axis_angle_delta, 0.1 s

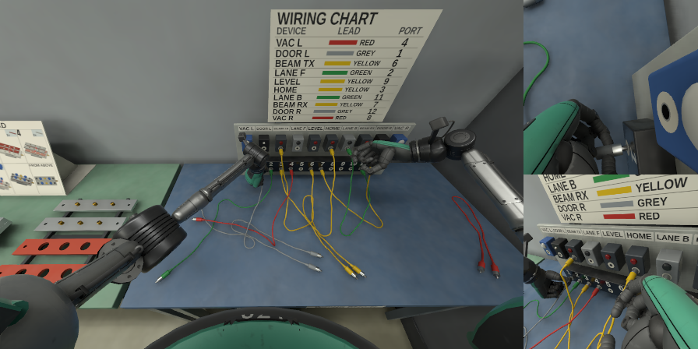R 483 -295 222, -22 72 -66, 97 25 -6, 12, tips 17 28 106, 17 66 108, 6 44 74, -10 41 66, -21 39 59. L 608 -7 63, 56 -52 -64, 16 -69 71, 0, tips 14 -36 105, 19 -57 109, 7 -45 63, -10 -43 55, -22 -42 50. Base. Head 0 45. Camera 88 0 595, 70 0 -72, 0 -100 0

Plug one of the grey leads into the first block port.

right position: 0.1 0.0 0.0; gripper: 1.2; thumb: -0.1 -0.1 0.1; index: 0.0 0.1 0.0; middle: 0.0 0.0 0.0; ring: 0.0 0.0 0.0; little: 0.0 0.0 -0.1
left position: 0.4 0.1 0.3; rotation: 0.00 -0.98 -0.20 2.5; gripper: 0.0; thumb: 0.6 -1.8 -1.0; index: 0.4 1.9 -1.3; middle: 0.0 0.0 0.0; ring: 0.0 0.0 0.0; little: 0.0 0.0 0.0
base: 0.0 0.0 0.0
head: 0.0 -0.1
